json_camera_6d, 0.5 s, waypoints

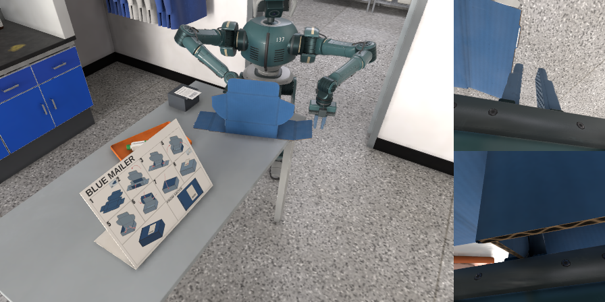R 4 -130 1593, -9 98 20, 98 11 -13, 2. L 417 -116 1535, 1 75 66, 98 12 -15, 20. Base. Camera 964, 0 -76 -66
{"right": {"position": [0.004, -0.130, 1.593], "rotation": [0.150, -0.184, 0.971, 0.985, 0.114, -0.131], "gripper": 0.002}, "left": {"position": [0.417, -0.116, 1.535], "rotation": [0.190, -0.646, 0.740, 0.982, 0.119, -0.149], "gripper": 0.020}, "base": [0.000, 0.000, 0.000]}

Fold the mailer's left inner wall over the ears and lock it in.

{"right": {"position": [0.004, -0.121, 1.602], "rotation": [0.143, -0.188, 0.972, 0.986, 0.108, -0.125], "gripper": 0.001}, "left": {"position": [0.409, -0.101, 1.547], "rotation": [0.190, -0.647, 0.738, 0.982, 0.119, -0.149], "gripper": 0.020}, "base": [0.000, 0.000, 0.000]}
